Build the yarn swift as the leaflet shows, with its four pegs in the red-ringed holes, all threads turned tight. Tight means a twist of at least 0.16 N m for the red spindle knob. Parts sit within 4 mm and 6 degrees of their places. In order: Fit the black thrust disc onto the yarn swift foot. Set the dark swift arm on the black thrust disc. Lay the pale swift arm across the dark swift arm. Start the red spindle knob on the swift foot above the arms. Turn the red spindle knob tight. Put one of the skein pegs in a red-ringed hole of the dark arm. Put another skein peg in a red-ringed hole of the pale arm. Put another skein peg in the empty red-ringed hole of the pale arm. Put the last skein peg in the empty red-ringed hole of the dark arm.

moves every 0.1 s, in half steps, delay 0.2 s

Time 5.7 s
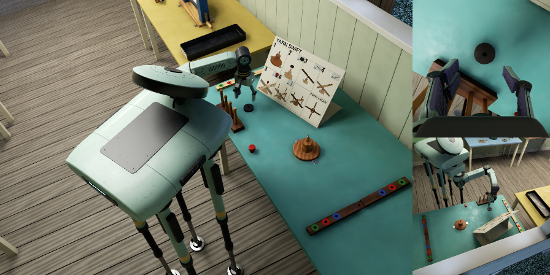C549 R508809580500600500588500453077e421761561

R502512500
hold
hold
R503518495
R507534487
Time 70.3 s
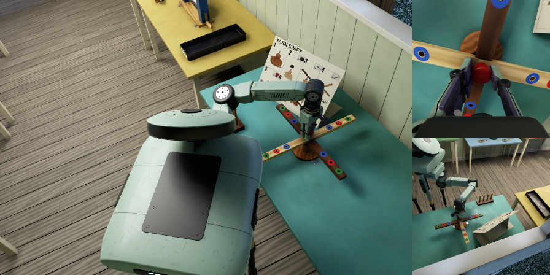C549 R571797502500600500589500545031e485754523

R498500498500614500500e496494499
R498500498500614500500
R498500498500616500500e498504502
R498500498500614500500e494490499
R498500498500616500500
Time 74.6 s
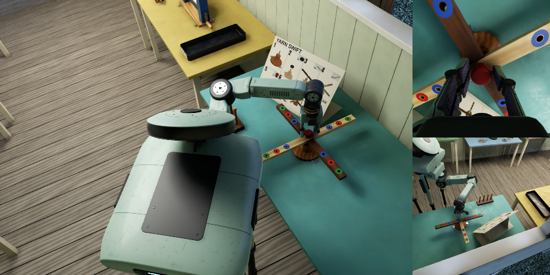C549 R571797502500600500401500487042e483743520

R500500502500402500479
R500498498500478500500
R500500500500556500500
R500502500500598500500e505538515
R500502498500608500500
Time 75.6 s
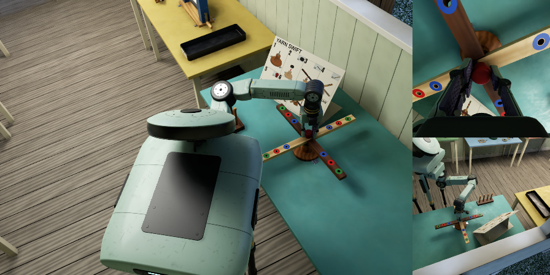C549 R571797502500600501402500521031e484750523

R500502498500604502500e502508502
R500502498500588500500
R500502498500572500500
R500502498500560502500
R500502498500556500500
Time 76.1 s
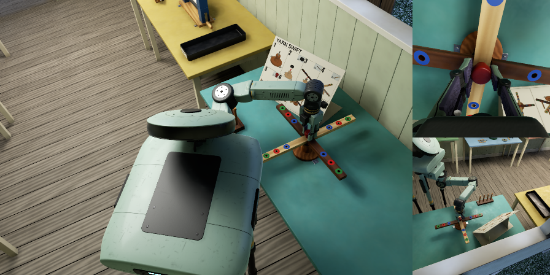C549 R571797502501600500455500589031e485754524

R500502498500556500500e498498500
R500502498500556500500e495478495
R500502498500556500500
R500502498500558500500
R500500498500556500500
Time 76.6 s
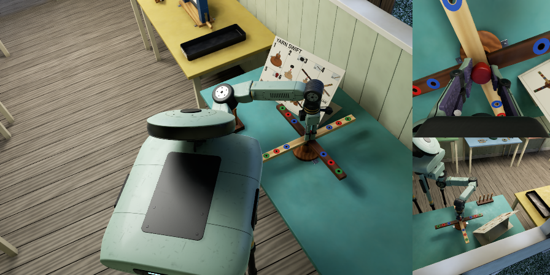C549 R571797502500600500505500600031e485752523

R500500498500556500500
R500500498500556500500e504500499
R500500498500556500500e497482495
R498500498502556500500
R498500498502556500500
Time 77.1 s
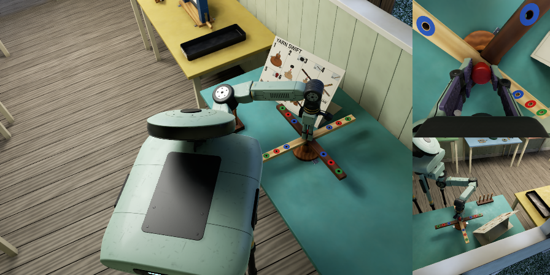C549 R571797502500600500553500585031e485753523

R498500498500556500500
R500500498500554500500
R500500500500486500500
hold
hold
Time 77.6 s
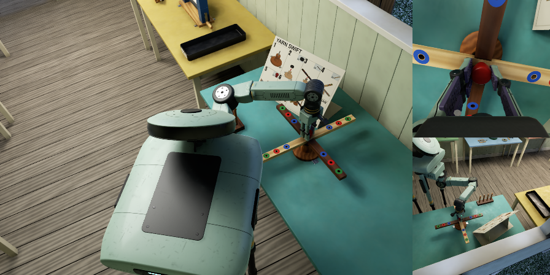C549 R571797502500600500584500554031e485754524

hold
hold
R500500500500508500500
R500500500500516500500
R500500500500522500500
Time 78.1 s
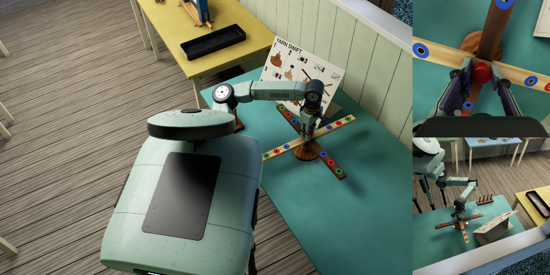C549 R571797502500600500576500565031e485753523

R500500500500522500500
R498500500500514500500
R498500500500506500500
hold
hold
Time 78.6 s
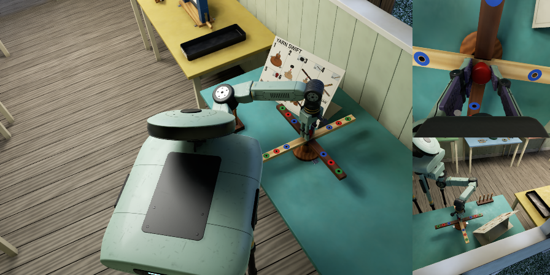C549 R571797502500600500584500555031e485754524

R500500500500502500515
hold
hold
hold
hold
hold
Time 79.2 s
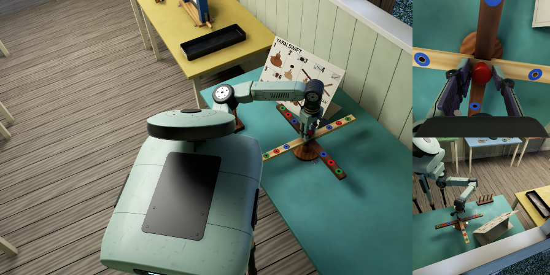C549 R571797502500600500584500554046e485754524

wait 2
R500474500
R498448502500500500490
R487438505
R470442514
R444454531500498500500
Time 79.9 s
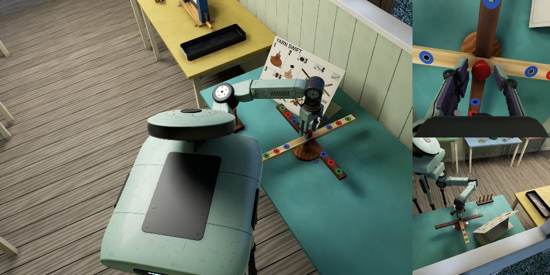C549 R571790502500600500584500554045e485750523

R421466545e415470497
R405478552e397472493
R403486551500498500500
R401494555
R403498555500498502500e405502486
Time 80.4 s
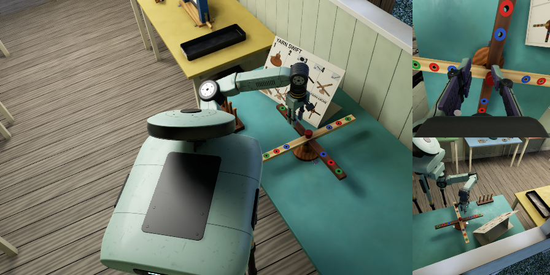C549 R553780512501600500584499555036e463745522

R401500555e403488474
R401502553e408496473
R401504555500498502500
R403504555e421504469
R405506554e423492459
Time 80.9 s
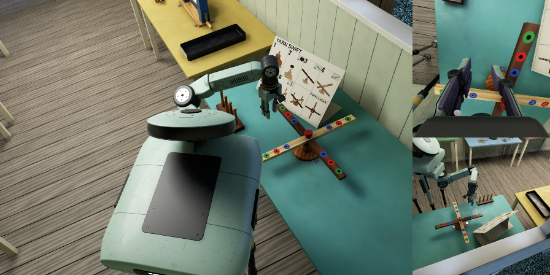C549 R527780527501600500583499556036e439746516

R403508553502498500500e429500461
R403510553e436510464
R410514551500498502500e443496460
R426516540e458490465
R450518526e472500478
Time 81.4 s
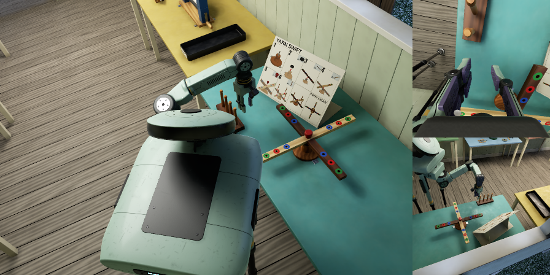C549 R502782541501600500582499557036e420747506

R477512514
hold
hold
hold
hold
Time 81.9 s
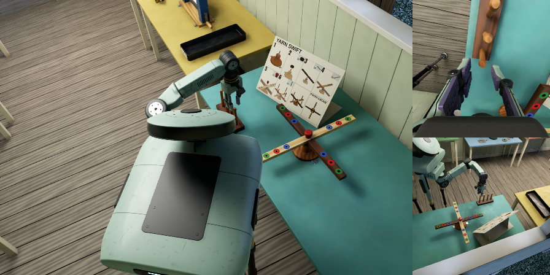C549 R492785546500600500582500557036e416747503

R501528504
R503556507
R501576504
R502582500
R500572500
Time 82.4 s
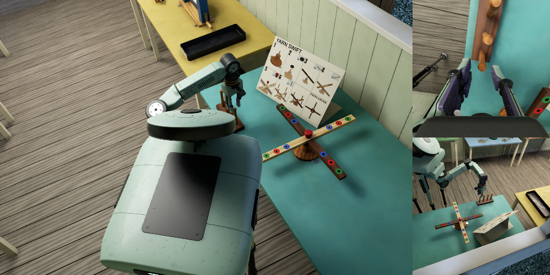C549 R493793547500600500582500557036e415752505

R500548500
R500526500
hold
hold
R500498500500500498464
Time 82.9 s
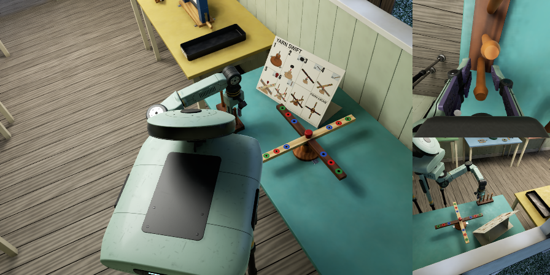C549 R493806547500600500582500557036e414757505

hold
R500500500500500500500
hold
hold
hold
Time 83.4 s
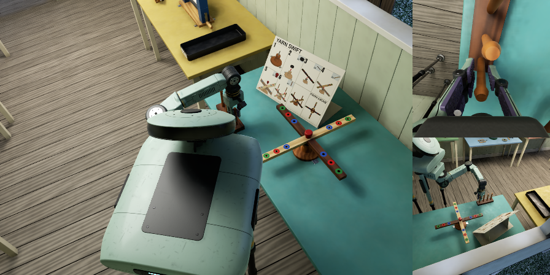C549 R493806547500600500582500557016e414757505

hold
hold
hold
hold
R500474500
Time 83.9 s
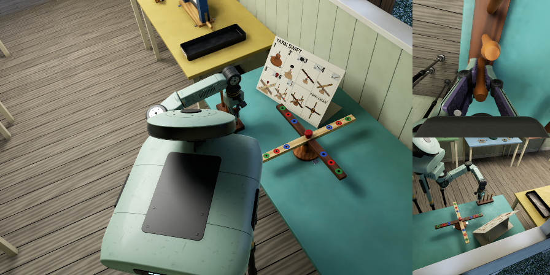C549 R493806547500600500582500557012e414757505

R500448498
R510428490
R527424477
R549428459
R567444444
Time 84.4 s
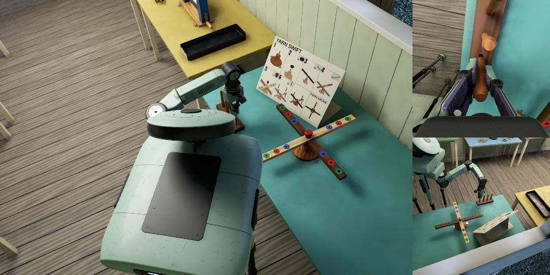C549 R494795546500600500582499557012e416750505

R577458436
R584468432
R586476428
R586482428
R585486428
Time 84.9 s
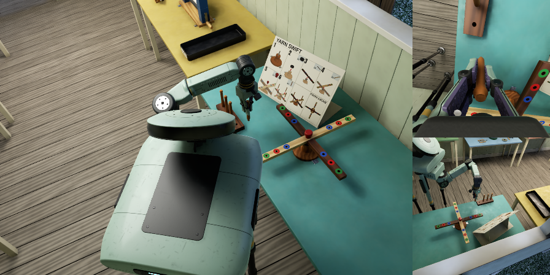C549 R513782530500600501582500557012e429740509

R585488428e574492530
R586490428e581498531
R586492428e587492524
R586494428e595502526
R587494426e598502520
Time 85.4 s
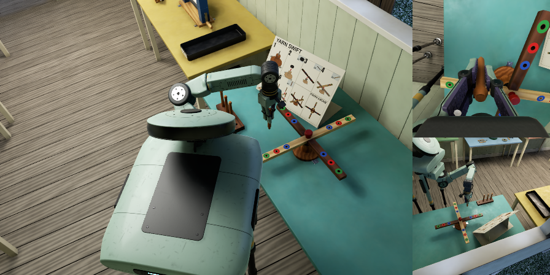C549 R535779511500600500582500557012e449736515

R589496427e600496511
R586496428e605504508
R585496428e606506502
R584498430
R585498428e605504485
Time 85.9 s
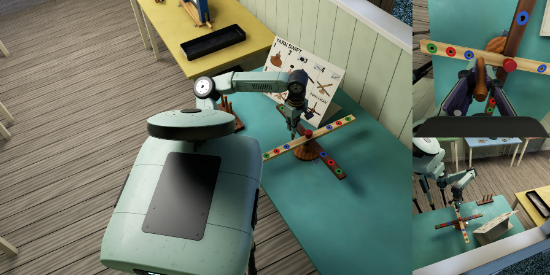C549 R558778492499600500582500557012e477736518

R587500426e610516482
R584504430e601510474
R581506433
R565508444
R545512462500502498500
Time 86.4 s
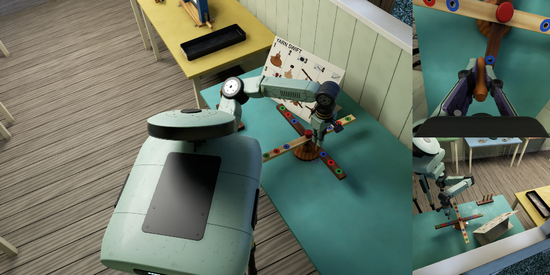C549 R580778473499600500582501557012e504737511

R522510484
hold
hold
hold
R500502500
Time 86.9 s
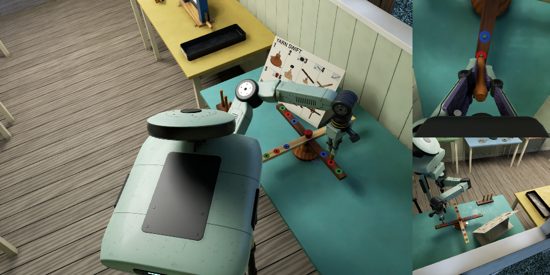C549 R588780466500600500582500557012e510737508

R502506500
R502510500
R502512500
R500512500
R500512500
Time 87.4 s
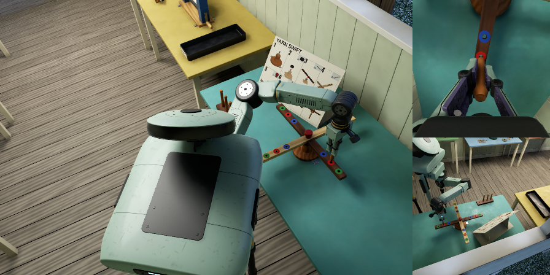C549 R588782466500600500582500557012e511738508

R500512500
R500512500
R500512500
R500512502
R500512500
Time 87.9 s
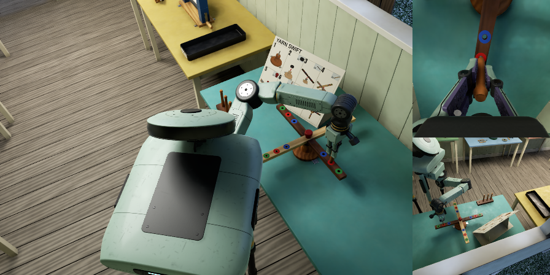C549 R588785466500600500582500557012e511739509

R500512500
R500512500
R500508500
R500504500
hold
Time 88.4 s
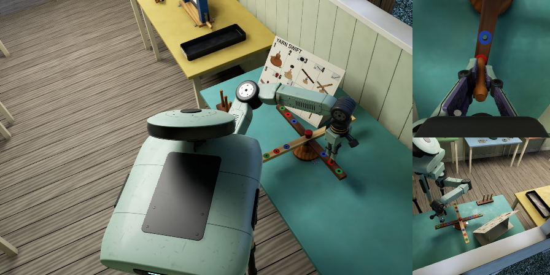C549 R588788466500600500582500557012e511741510

hold
R500500500500500500520
hold
hold
hold
hold
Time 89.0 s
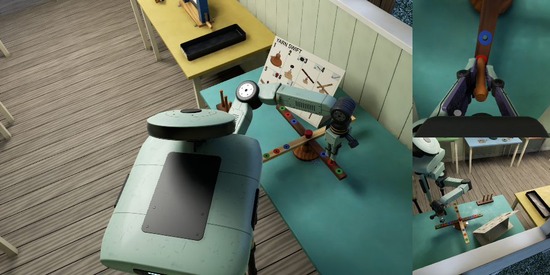C549 R588788466500600500582500557022e511741510

hold
hold
hold
R500474500
R500446500500500500504
R500418500
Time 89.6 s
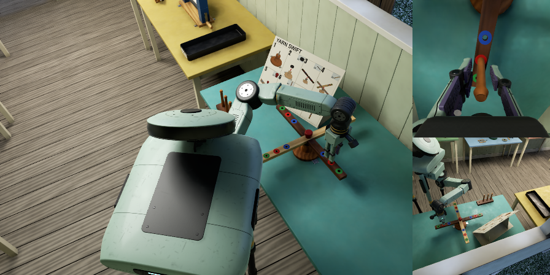C549 R588786466500600500582500557032e511740509

R497406504
R485412511
R470430526
R449454549
R429470565
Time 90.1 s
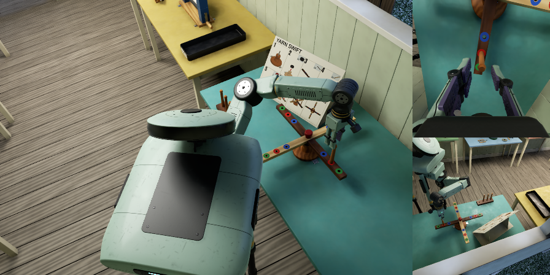C549 R585765469500600500582500557036e508731506

R417486575
R415498576
R417508577
R417512577
R417516577
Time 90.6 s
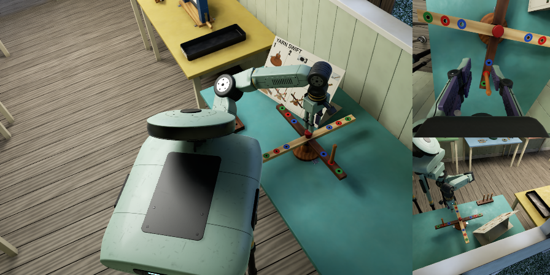C549 R565761487501600500582499557036e485733515

R417518577
R417518575e406520509
R417520575e402510498
R417522577e404512492
R419522575e408504483
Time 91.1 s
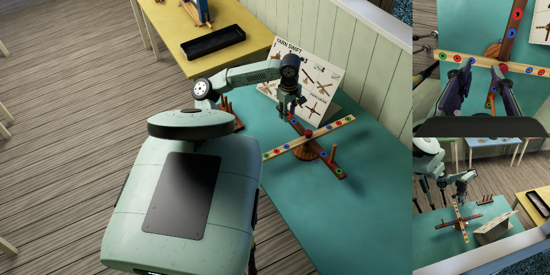C549 R543766507501600500582499557036e460740519

R419522575e414506480
R417522575e420514481
R417524573e424506474
R419526573e430506473
R417526575e437514477
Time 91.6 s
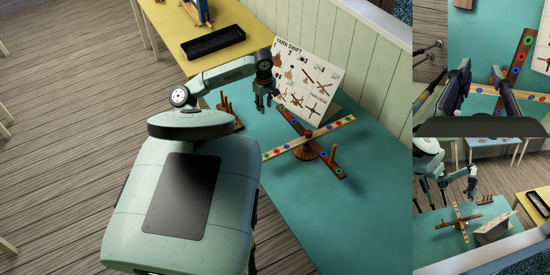C549 R522772527500600500582500557036e438742515

R421526573e445504472
R419528575e449504471
R419526573e459518481
R422528570e466526489
R426530568e469512483
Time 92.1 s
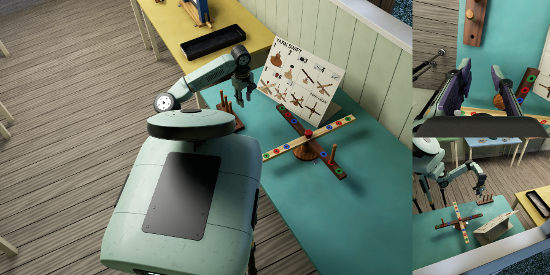C549 R501779546500600500582500557036e423746508

R444528552e479492481
R462524533e486492487
R482514517
R494506507
hold
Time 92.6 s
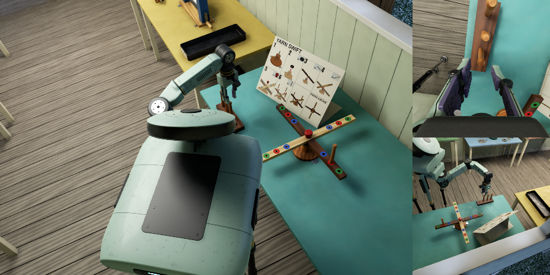C549 R488785558500600500582500557036e418747505

hold
R500528498
R500558498
R500578498
R502580500
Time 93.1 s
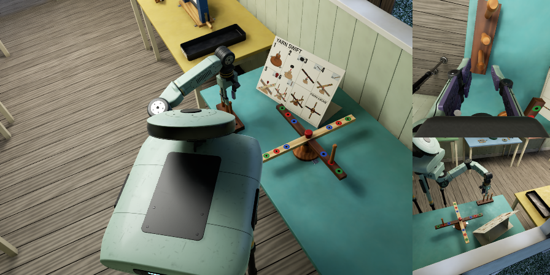C549 R487791558500600500582500557036e417750505

R502566500
R500550500
R500524500
hold
hold
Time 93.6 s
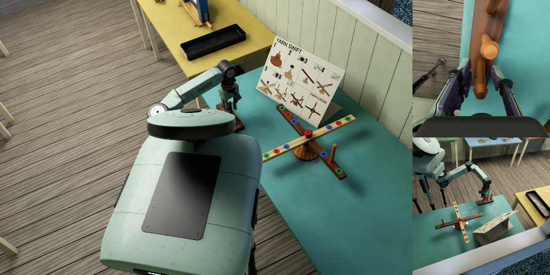C549 R488807558500600500582500557036e415757506

R500498500500500500464
hold
R500500500
hold
hold
hold
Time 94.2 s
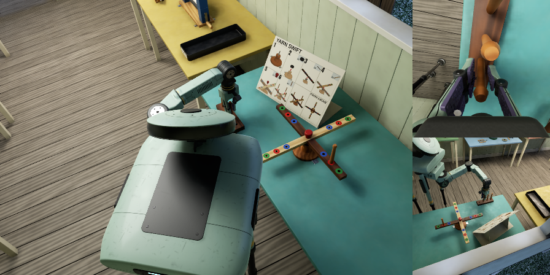C549 R488806558500600500582500557015e415757506

hold
hold
hold
hold
hold
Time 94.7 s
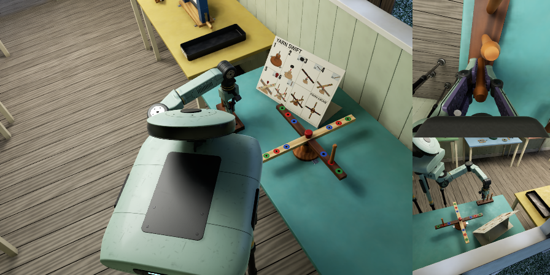C549 R488806558500600500582500557012e415757506

hold
R500474500
R502446498
R516426493
R533424489
R561432482
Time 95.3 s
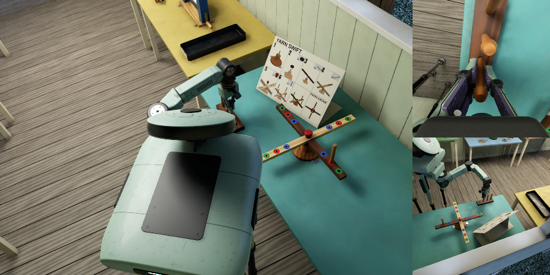C549 R488799558500600500582500557012e416752506

R585444475
R596458469
R601468468
R605476467
R609482466
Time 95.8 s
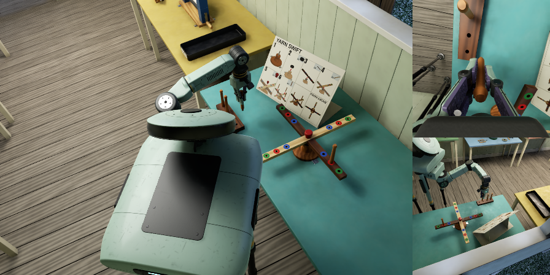C549 R507784552500600500582500557012e432743512

R609486466
R605488465
R607490465
R607492465
R609492466
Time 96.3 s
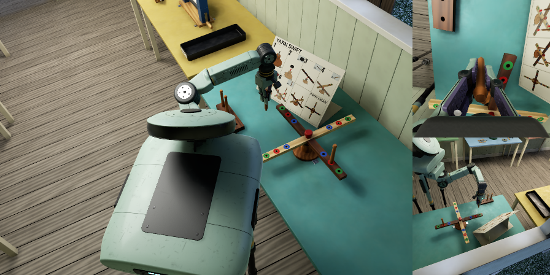C549 R535779543499600500582501557012e454738518

R607494465
R609494466
R607496467
R607496467
R607498465
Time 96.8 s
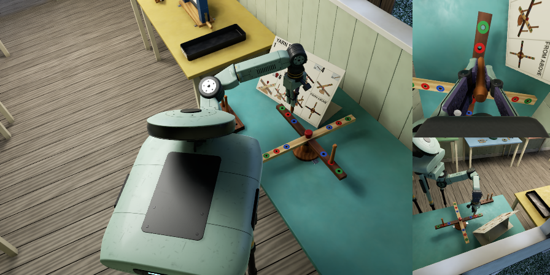C549 R564778533499600500582501557012e480737518

R607500465
R607500465
R605504467
R598506469
R581510476
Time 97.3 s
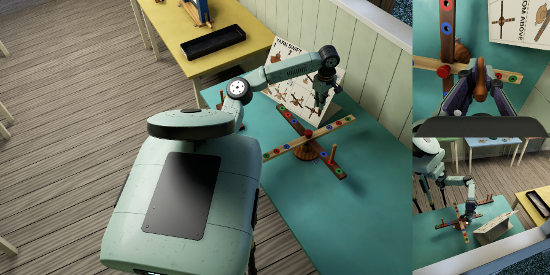C549 R592777524499600500582501557012e509739510

R557512483
R528510494
hold
hold
R500500500
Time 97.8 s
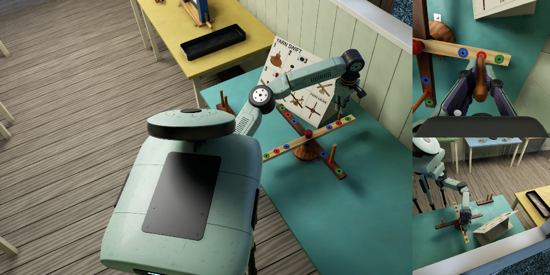C549 R608779519500600500582500557012e522742503

hold
R500504500
R500510500
R500512500
R500512500
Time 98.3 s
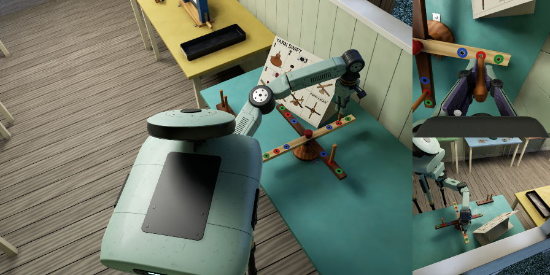C549 R608780519500600500582500557012e522742503

R500510500
R500512500
R500512500
R500512500
R500512500
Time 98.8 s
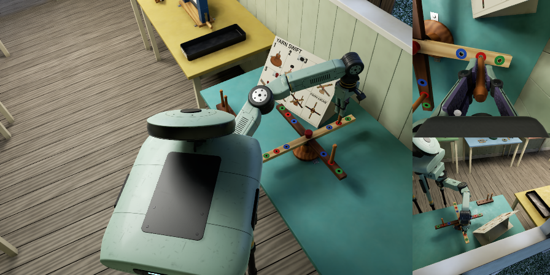C549 R608783519500600500582500557012e521743504

R500512500
R500512500
R500512500
R500512500
R500510500
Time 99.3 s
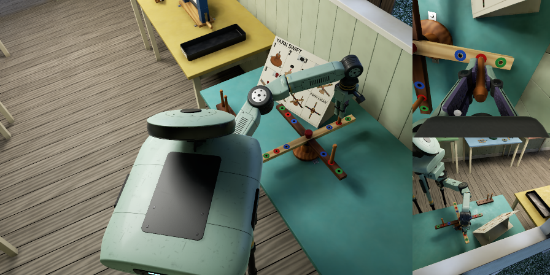C549 R608786519500600500582500557012e521745505

hold
hold
hold
R500500500500500500520
hold
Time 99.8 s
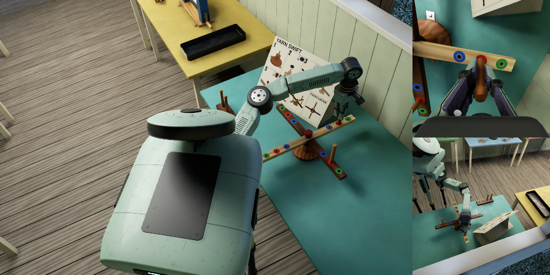C549 R608788519500600500582500557012e520745506

hold
hold
hold
hold
hold
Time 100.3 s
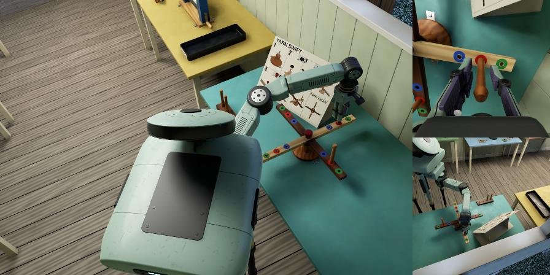C549 R608788519500600500582500557032e520745506

hold
R500474500
R500446500500500500504
R500418500
R498408502
R482412507
R463430513
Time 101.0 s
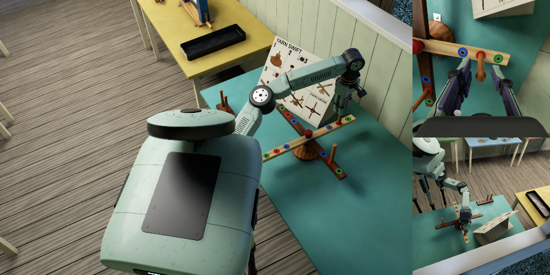C549 R608773519500600500582500557036e524739500

R435454527
R413470535
R400486540e396476548
R395498542
R397506542
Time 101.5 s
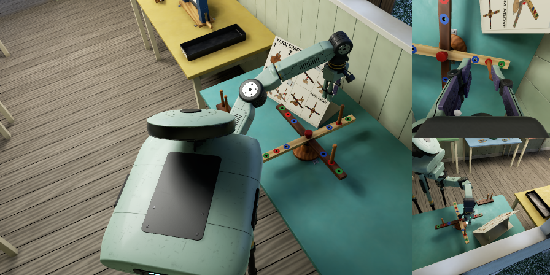C549 R590761526500600501582499557036e507732506

R395512542
R395516542
R395518542
R398518540
R398520540
